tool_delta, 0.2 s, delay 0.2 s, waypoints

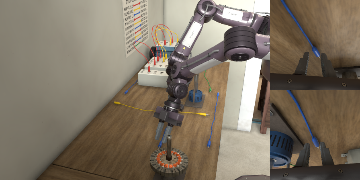R 223 638 1289, 27 85 46, -86 0 51, 22. L 74 638 876, -36 85 -38, 73 0 -68, 27. Base. Camera 667, -2 43 90, 100 5 0

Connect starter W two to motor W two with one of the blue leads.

R509499511500501501500 L506501513500500500500 B500500500
